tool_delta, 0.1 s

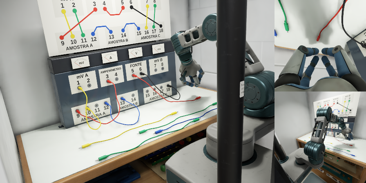R 287 337 1216, 32 83 45, -23 -39 89, 19, tips 0 -19 158, 19 0 158, 0 19 157, -19 0 157. Base. Camera 441, -3 28 96, 99 10 0

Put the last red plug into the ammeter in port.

R494494514510497515500t500500500i500500500r501500500 B500500500
